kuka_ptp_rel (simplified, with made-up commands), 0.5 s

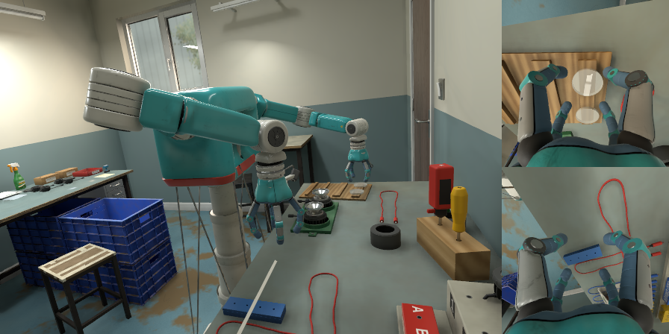R joints 53 98 -69 132 -94 70 -62, 305 -405 152, -1 -2 -100, 35 -94 1, 71, tips 0 -42 123, 42 0 123, 0 42 123, -42 0 123. L joints 53 52 -60 84 -107 82 73, 496 318 53, 0 0 -100, 83 55 0, 70, tips 0 42 123, 42 0 123, 0 -42 123, -42 0 123. Torso joints 514. Base. Camera 473 -1022 453, -31 92 -23, 95 29 -13

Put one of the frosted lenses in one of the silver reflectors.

R: GRIP(70.9)
L: PTP_REL {A1 -1.23, A2 -2.55, A3 -1.22, A4 -3.21, A5 -1.77, A6 -2.52, A7 -0.76}
L: GRIP(70.2)
